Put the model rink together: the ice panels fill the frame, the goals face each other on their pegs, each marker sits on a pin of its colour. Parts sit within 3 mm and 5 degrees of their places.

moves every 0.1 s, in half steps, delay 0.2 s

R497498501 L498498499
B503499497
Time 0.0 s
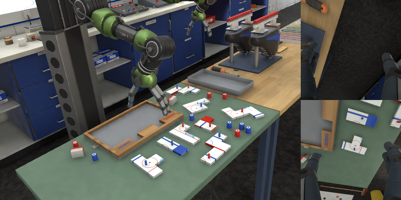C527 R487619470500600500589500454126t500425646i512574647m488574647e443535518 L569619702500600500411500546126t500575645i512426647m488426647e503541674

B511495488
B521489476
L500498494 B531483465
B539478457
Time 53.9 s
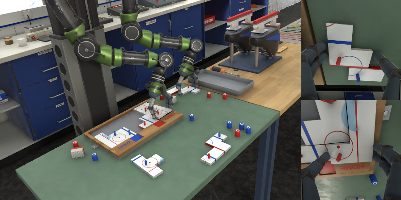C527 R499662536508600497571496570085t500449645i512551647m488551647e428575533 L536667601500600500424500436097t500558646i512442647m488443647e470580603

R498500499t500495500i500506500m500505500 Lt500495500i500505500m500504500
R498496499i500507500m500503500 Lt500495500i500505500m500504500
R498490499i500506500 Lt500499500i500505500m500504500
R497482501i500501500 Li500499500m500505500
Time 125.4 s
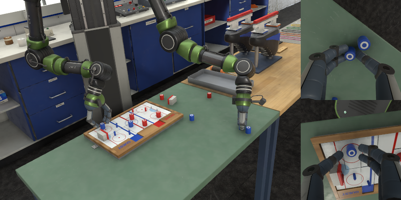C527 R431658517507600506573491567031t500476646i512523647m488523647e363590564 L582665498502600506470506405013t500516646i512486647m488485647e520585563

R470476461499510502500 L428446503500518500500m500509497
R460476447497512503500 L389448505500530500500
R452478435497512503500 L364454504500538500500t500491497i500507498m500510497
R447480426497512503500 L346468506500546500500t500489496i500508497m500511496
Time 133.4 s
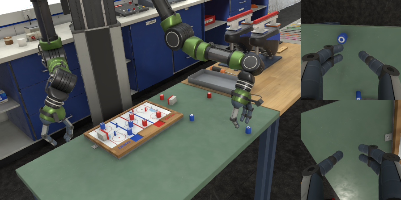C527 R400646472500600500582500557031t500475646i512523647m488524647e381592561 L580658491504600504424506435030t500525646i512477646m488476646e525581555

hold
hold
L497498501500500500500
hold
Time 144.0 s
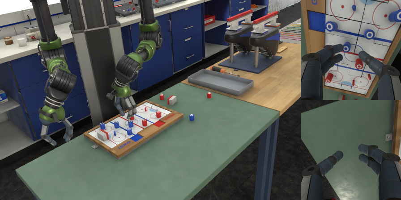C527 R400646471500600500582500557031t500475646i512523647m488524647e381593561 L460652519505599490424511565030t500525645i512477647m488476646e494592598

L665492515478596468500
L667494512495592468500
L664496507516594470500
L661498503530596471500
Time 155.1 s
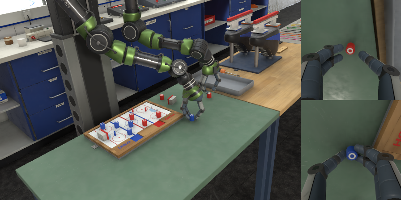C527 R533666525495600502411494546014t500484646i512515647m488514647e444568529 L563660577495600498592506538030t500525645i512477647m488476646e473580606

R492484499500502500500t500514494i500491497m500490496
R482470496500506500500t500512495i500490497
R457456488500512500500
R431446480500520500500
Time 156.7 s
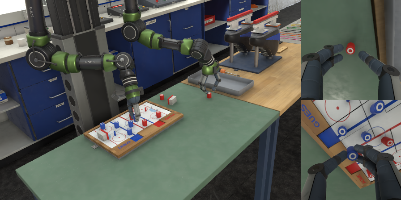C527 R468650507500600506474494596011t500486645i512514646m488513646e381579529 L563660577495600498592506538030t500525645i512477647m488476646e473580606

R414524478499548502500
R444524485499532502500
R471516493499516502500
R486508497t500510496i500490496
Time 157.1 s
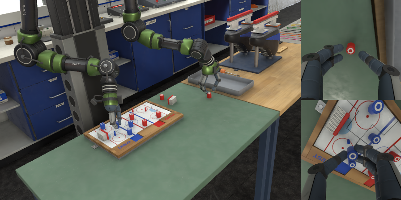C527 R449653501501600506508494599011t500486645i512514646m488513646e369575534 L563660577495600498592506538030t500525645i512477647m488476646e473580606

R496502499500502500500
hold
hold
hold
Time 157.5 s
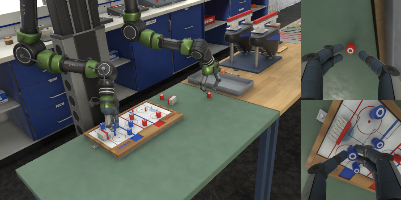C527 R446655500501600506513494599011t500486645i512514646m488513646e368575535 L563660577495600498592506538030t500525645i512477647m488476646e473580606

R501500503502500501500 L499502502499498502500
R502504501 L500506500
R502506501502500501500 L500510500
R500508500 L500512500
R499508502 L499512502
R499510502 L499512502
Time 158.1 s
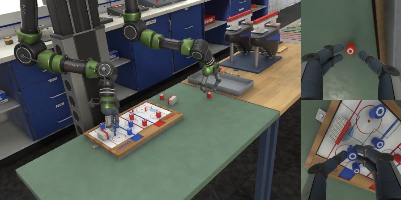C527 R447655500501600507513493599011t500486645i512514646m488513646e368575535 L563660577494600498592506539030t500525645i512477647m488476646e474580605

R499512502 L499512502
R500512500 L499512502
R500514500 L500510500
R500514500 L500508500
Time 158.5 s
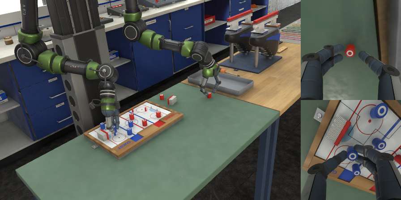C527 R447658501501600507513493599011t500486645i512514646m488513646e369575535 L563663577494600498592507539030t500525645i512477647m488476646e475580605

R497514501 L498508499
R497512501 L497506501
R497508501
hold
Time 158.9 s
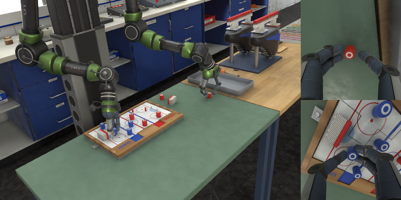C527 R447660501500600507513493599011t500486645i512514646m488513646e370576535 L563665577494600498592507539030t500525645i512477647m488476646e475580605

hold
Ri500489495m500491497
hold
hold
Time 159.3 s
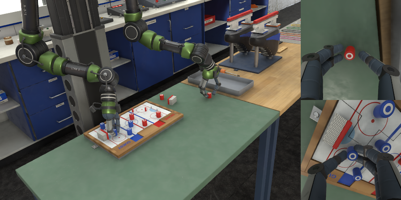C527 R447661501501600507513493599011t500486645i512514646m488513646e370576535 L563665577494600498592506539030t500525645i512477647m488476646e475580605

hold
hold
hold
hold
Rt500506498i500494498m500495499 L501500503t500495500i500505500m500505500
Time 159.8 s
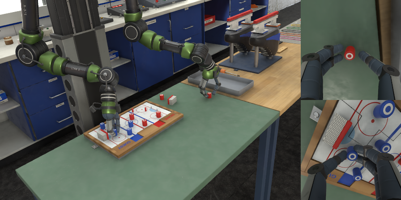C527 R447661501501600507513493599011t500486645i512514646m488513646e370576535 L563665577494600498592506539030t500525645i512477647m488476646e475580605

R500502500t500501500i500499500m500499500 L502500501
Rt500499500i500501500m500501500 Lt500495500i500505500
Rt500497500i500503500m500503500 Lt500495500i500505500m500505500
R497498501t500497500i500504500m500504500 L497500501t500495500i500505500m500505500
R497496501t500493500i500507500m500509500 Lt500495500i500505500
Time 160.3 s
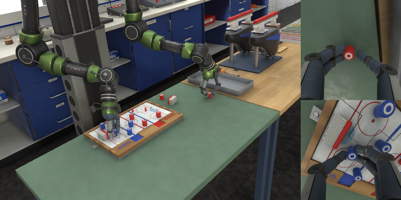C527 R447661501501600507513493599012t500485645i512515646m488513647e370576535 L563665577494600498592506539023t500521645i512480647m488480646e476580605

R497490501t500493500i500507500m500509500 Lt500495500i500505500m500505500
R499484502i500505500m500506500 Lt500499500i500505500m500505500
R499476502 Lt500497499i500503499m500502499
R500470500 L497498501t500492496i500506497m500505497
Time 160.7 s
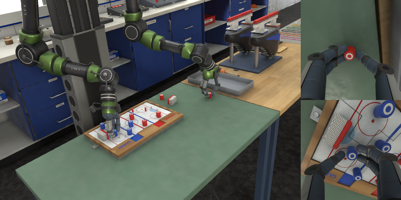C527 R447661500501600507513493599025t500478645i512521646m488521647e370576535 L563666577494600498592506539013t500516646i512485647m488485647e476580605

R507470494 L492488499500502500500t500486494i500508496m500508496
R516472485 L482474496500506500500i500509496
R530474473498502499500 L461458485498514499500m500509497
R542472462497504501500 L436448476500522500500
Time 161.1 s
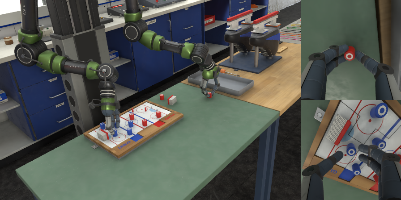C527 R447657500501600507513493599030t500476645i512523646m488523647e369575535 L563665577494600498592507539011t500515645i512487647m488486646e475580605

R555472450496506500500 L405446464503534499500
R566472439496506500500 L383448454504544500500
R573474431494504500500 L365462451502554501500
R576476428494504500500 L356476452497564501500
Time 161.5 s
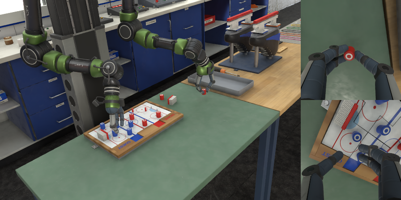C527 R454652494500600506515494599031t500476645i512523646m488523647e376577535 L553657573494600499596506528010t500514645i512487646m488486646e467579610

R576478430494502500500 L351490454495572502500
R571482437496502500500 L351494454495580502500
R560486448496500500500 L351498452497586503500
R549492456496500500500 L349500452499592504500
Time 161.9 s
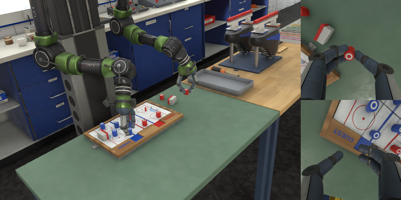C527 R467648482501600503517497598031t500476645i512523646m488523647e391580531 L529652565495600502600505492010t500514645i512487646m488486646e457575626

R535496468 L350502450499596502500
R524498477 L352504450499596502500
R513498488 L366506454499588502500
L384510461499576504500
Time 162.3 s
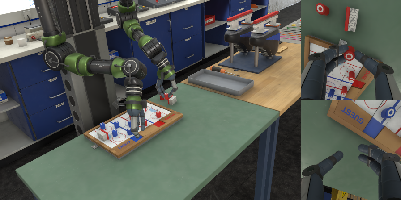C527 R476646474500600501517499598031t500476645i512523646m488523647e401580526 L504652557496600504582506443010t500514645i512487646m488486646e465571643

L414514472499556504500
L441518482499538504500
L467514490499520502500
hold
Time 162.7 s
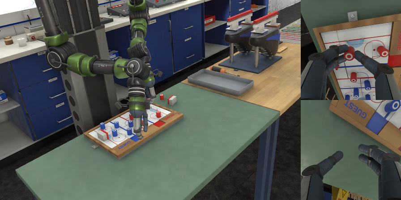C527 R478646472500600500518500598031t500476645i512523646m488523647e403580525 L484653549498600506546506412010t500514645i512487646m488486646e480571644

hold
hold
hold
L497502501499500502500
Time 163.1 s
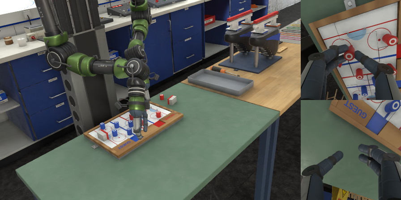C527 R478646472500600500518500598031t500476645i512523646m488523647e403580525 L480655548498600506538506408010t500514645i512487646m488486646e482572643

L498502499499500504500
L499506497
L499508497499500504500
L498512499
L497512501
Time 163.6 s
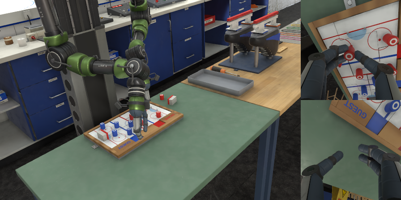C527 R478646472500600500518500598031t500476645i512523646m488523647e403580525 L480655548496600505538507408010t500514645i512487646m488486646e481572643

L497512501
L497514501
L498514499
L498514499
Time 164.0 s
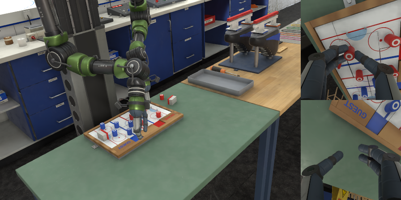C527 R478646472500600500518500598031t500476645i512523646m488523647e403580525 L480657548495600505538507408010t500514645i512487646m488486646e481572642

L500512500
L499512502
hold
hold
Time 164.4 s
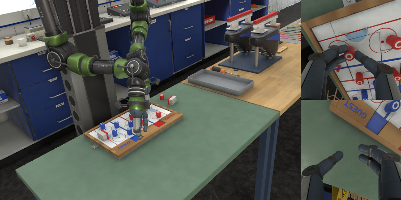C527 R478646472500600500518500598031t500476645i512523646m488523647e403580525 L480660548495600505538507408010t500514645i512487646m488486646e481572641

L498500499
hold
hold
L497500501t500493497i500507497m500507497
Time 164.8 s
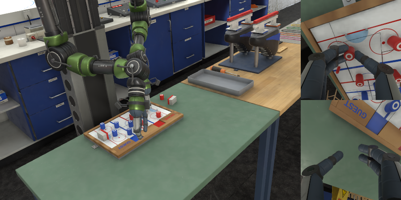C527 R478646472500600500518500598031t500476645i512523646m488523647e403580525 L480661548495600505538507408010t500514645i512487646m488486646e481572641

L497502501t500498499i500502499m500502499
Lt500501500i500499500m500499500
Lt500502500i500498500m500497500
L499498502t500503500i500496500m500496500
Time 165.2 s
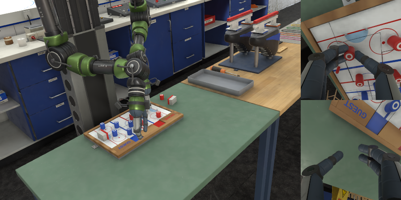C527 R478646472500600500518500598031t500476645i512523646m488523647e403580525 L480661548495600505538507408011t500515645i512486646m488486646e481572641

L499496502t500504500i500495500m500495500
L500490500t500512500i500486500m500488500
L498484499i500489500m500490500
L498476499
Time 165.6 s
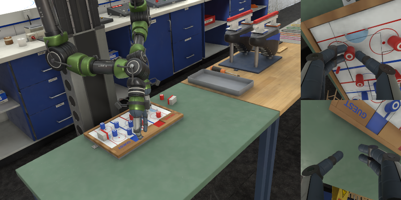C527 R478646472500600500518500598031t500476645i512523646m488523647e403580525 L480661548495600505538507408017t500518645i512483646m488482646e481572641

R499500504498502499500 L501470503498498499500
R501498515500512500500 L518472515499484497500
R503498531500524500500 L539474532499466497500
R510496559500544500500 L569478554501438498500
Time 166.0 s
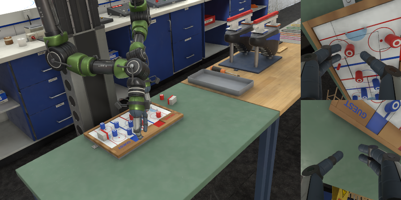C527 R478646472500600500518500598031t500476645i512523646m488523647e403580525 L480658547495600505538506408038t500528645i512472646m488473646e481572642

R516500587501562498500 L595478570501412498500
R523502614505584491500 L616478584499390497500
R528506630509600482500 L625478592500376496500
R532508636516608470500 L628478596500370494500
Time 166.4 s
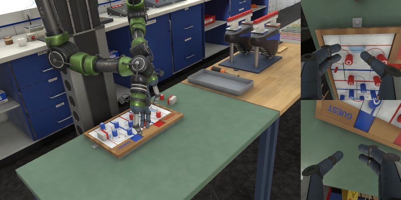C527 R480646481501600500539500592031t500476645i512523646m488523647e405580525 L490654555494600503565506424039t500528645i512472646m488472646e474569648

R534512637520608458500 L631480594503368493500
R535512639524602460500 L632480586511368489500
R535512646524596466500 L636482577518370487500
R533512651523590483500 L639484574517384494500
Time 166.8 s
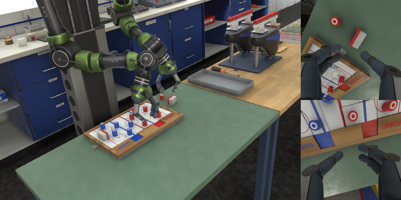C527 R486647504518598501583484553031t500476645i512523646m488523647e406580526 L512650571495600498599505489039t500528645i512472646m488472646e453568643

R531514655522588498500 L641486579511400500500
R527514656523592517500 L634488598500414500500
R521514653522600532500 L623490611493422497500
R517514648520608538500 L609492608494430493500
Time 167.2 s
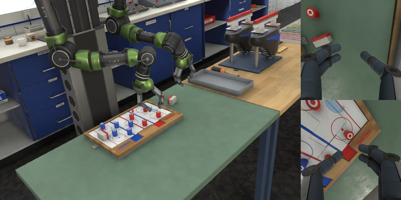C527 R492650529532595498595468499031t500476645i512523646m488523647e406580528 L536647584498600504582500557039t500528645i512472646m488472646e453575621

R514516644516614536500 L598494592498440493500
R518518646512618524500 L578496566501456496500
R520520644508618512500 L556498545503470497500
R522522634506610502500 L530500522503484499500
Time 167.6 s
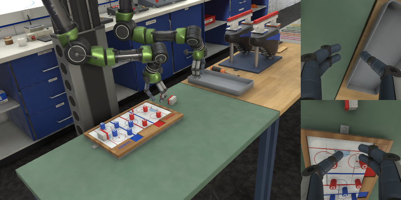C527 R495653554510599494579488440031t500476645i512523646m488523647e420578532 L556646602499600499550501586039t500528645i512472646m488472646e464579607

R520524617503594497500 L511498511
R514524589503572497500
R510520559503548497500
R507512533503528497500
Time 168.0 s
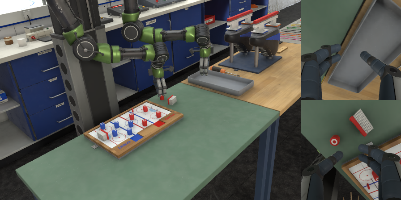C527 R499657577501600493526493404031t500476645i512523646m488523647e424576537 L563646608499600500538500593039t500528645i512472646m488472646e472580604

R504506512
hold
R498500499
L498498499
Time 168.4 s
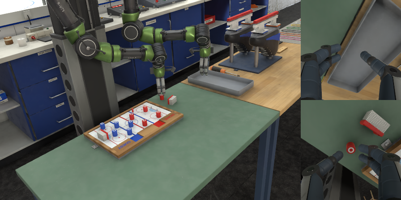C527 R500659585500600494504494400031t500476645i512523646m488523647e425576539 L563646608500600500538500593039t500528645i512472646m488472646e472580604

hold
hold
R497502501
R497506501
R497512501500498500500
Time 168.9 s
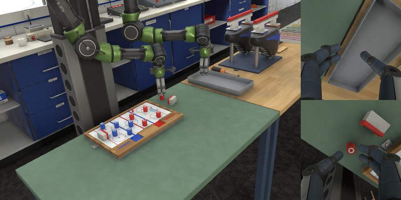C527 R500660585500600494504494400031t500476645i512523646m488523647e425576539 L563646608500600500538500593039t500528645i512472646m488472646e472580604

R497514501
R497518501
R498518499
R498516499
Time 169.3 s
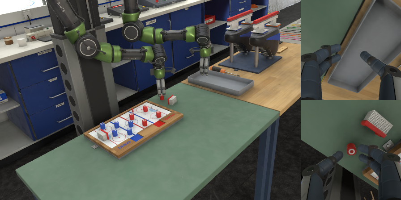C527 R500661585500600494505494400031t500476645i512523646m488523647e426575539 L564646608500600500538500593039t500528645i512472646m488472646e472580604

R498514499
R497510501
R497508501
hold
